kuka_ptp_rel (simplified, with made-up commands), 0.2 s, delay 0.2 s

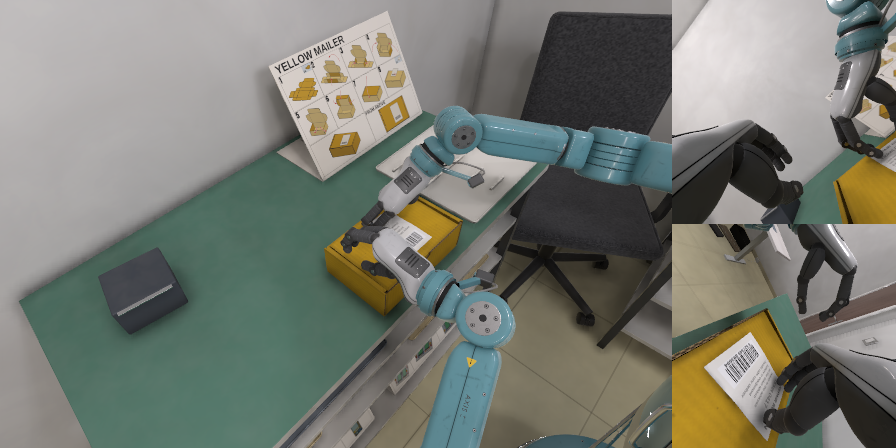R joints 87 10 -62 64 77 -61 -50, 665 30 894, 38 5 -92, 2 100 6, 36, tips 15 21 124, 21 72 125, 4 72 125. L joints 49 33 -46 130 -22 -78 58, 600 164 961, 76 6 -65, -65 -4 -76, 27, tips 15 -26 124, 21 -67 125, 4 -67 125. Torso joints 190. Base. Camera 317 458 1471, 52 -45 -73, -70 -71 -6

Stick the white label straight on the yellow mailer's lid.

R: PTP_REL {A1 -1.02, A2 2.79, A3 -1.00, A4 7.89, A5 -2.22, A6 -0.14, A7 5.83}
R: GRIP(37.7)
L: PTP_REL {A1 0.15, A2 0.62, A3 0.12, A4 -0.50, A5 0.47, A6 1.02, A7 0.46}
L: GRIP(26.6)
